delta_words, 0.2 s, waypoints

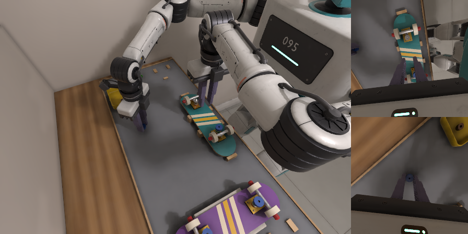R -141 545 383, 0 100 0, 32 0 95, 24. L 95 450 418, 0 100 0, 93 0 37, 23. Base. Camera 588, -2 79 61, 100 2 0

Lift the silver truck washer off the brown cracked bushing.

R right 1 down 11 tipaway 0 close 23 L left 13 down 5 away 41 ccw 2 B500500500
